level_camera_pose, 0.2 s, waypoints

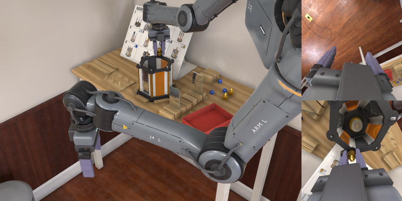R 21 740 1423, 0 100 0, -98 0 -19, 26. L -182 671 659, 0 100 0, 5 0 100, 94. Base. Camera 917, -2 58 81, 100 3 0
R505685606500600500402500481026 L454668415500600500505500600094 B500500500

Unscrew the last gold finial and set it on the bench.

R505685606500600500426500433000 L455668415
